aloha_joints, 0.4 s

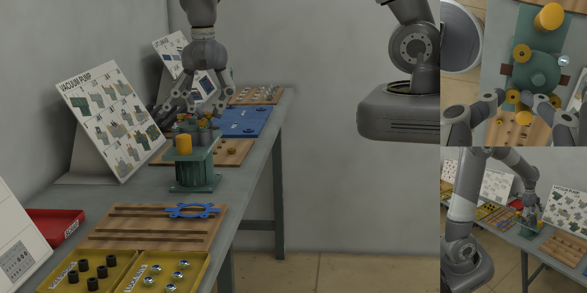R joints -9 20 7 110 -19 59 -20, 540 124 186, 0 0 -100, 93 36 0, 20, tips 0 -24 176, 30 112 168, 0 19 179, -30 108 169. Torso joints 724. Base. Camera -160 1557 541, 41 -87 -27, -91 -41 -6
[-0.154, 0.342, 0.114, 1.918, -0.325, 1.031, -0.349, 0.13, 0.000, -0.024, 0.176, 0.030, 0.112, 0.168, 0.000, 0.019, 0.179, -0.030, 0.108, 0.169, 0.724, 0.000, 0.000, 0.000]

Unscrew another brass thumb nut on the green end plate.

[-0.025, 0.349, 0.267, 1.920, -0.391, 1.034, -1.134, 0.03, 0.000, -0.020, 0.175, 0.030, 0.115, 0.165, 0.000, 0.013, 0.177, -0.030, 0.108, 0.169, 0.724, 0.000, 0.000, 0.000]
